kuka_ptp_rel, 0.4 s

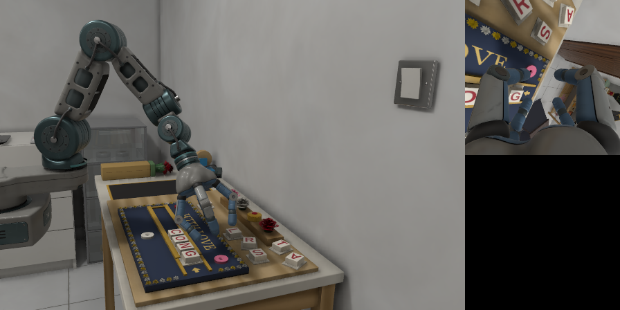R joints -8 27 17 130 27 4 75, 550 -253 111, 23 -57 -79, -30 -81 50, 68, tips 0 -44 157, 43 0 157, 0 43 157, -44 0 157. Torso joints 562. Camera 271 -1071 484, 36 91 -22, 93 -36 3

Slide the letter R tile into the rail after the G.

PTP_REL {A1 7.22, A2 -6.99, A3 -0.58, A4 1.33, A5 -11.05, A6 -10.53, A7 -27.78}
GRIP(68.8)
